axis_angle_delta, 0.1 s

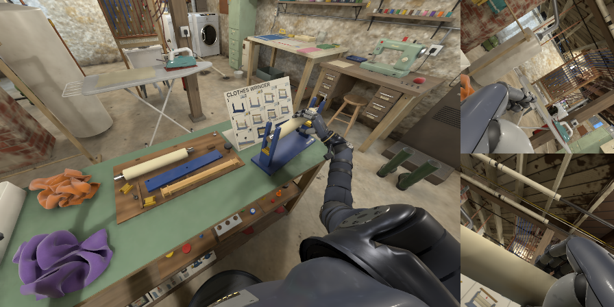R 530 -564 179, 88 38 -28, 27 9 96, 42, tips 15 15 125, 21 72 125, 5 72 125, -12 72 121, -27 73 110. L 415 339 290, 67 -72 17, -73 -68 -3, 96, tips 15 12 123, 21 -106 124, 4 -106 125, -13 -107 122, -28 -104 102. Base. Head -26 46. Camera 124 -37 582, 63 -30 -72, -43 -90 0

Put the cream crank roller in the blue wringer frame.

right position: -0.1 -0.1 -2.7; rotation: -0.92 0.39 0.00 0.2; gripper: 2.7; thumb: 0.1 4.2 -1.4; index: -0.1 -1.7 -0.5; middle: 0.0 -0.7 -0.2; ring: 0.0 -0.4 -0.1; little: 0.0 -0.1 0.0
left position: -0.1 0.1 0.0; rotation: -0.67 -0.74 0.03 0.1
base: 0.0 0.0 0.0
